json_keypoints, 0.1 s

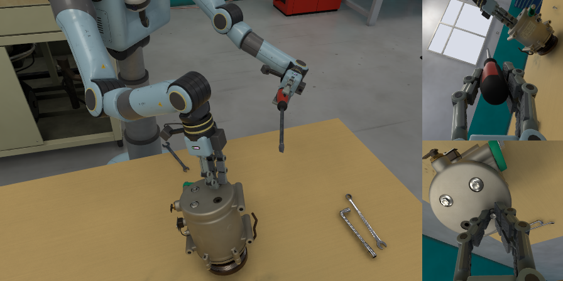R 612 -456 231, 29 -3 -96, -8 99 -6, 7. L 638 -83 253, 11 -98 14, -22 -17 -96, 30. Camera 851 -938 824, -35 67 -65, 88 47 1
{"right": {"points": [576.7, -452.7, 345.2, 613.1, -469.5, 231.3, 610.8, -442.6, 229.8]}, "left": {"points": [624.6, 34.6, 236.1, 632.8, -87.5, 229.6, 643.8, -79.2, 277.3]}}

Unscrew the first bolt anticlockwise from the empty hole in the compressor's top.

{"right": {"points": [577.6, -452.6, 344.5, 619.8, -466.6, 232.3, 606.3, -445.0, 227.5]}, "left": {"points": [624.3, 34.5, 236.3, 635.7, -85.2, 243.8, 640.4, -81.6, 264.0]}}
